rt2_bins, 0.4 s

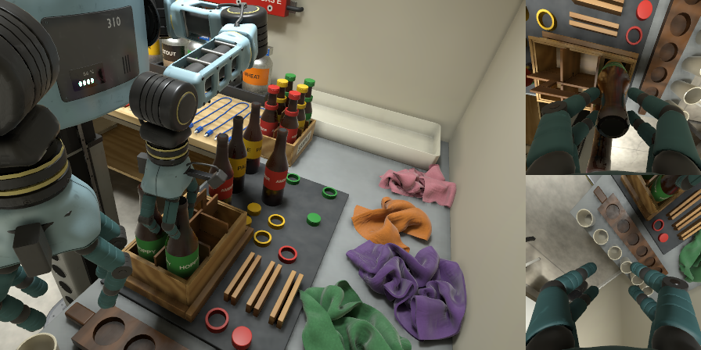R 430 -351 310, 0 0 -100, 64 77 0, 43, tips 19 -29 131, 19 30 131, -19 30 131, -19 -29 131. L 375 -134 199, -2 1 -100, 20 -98 -1, 35, tips 19 26 131, 19 -26 131, -19 -25 131, -19 25 131. Base. Camera 651 -456 608, -28 76 -59, 90 42 11

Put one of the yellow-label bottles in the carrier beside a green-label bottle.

0 128 128 128 128 128 128 157 128 128 128 128 128 128 128 128 128 128 128 128 125 143 180 128 128 128 174 128 128 128 128 128 128 128 127 128 128 129 128 128 128 128
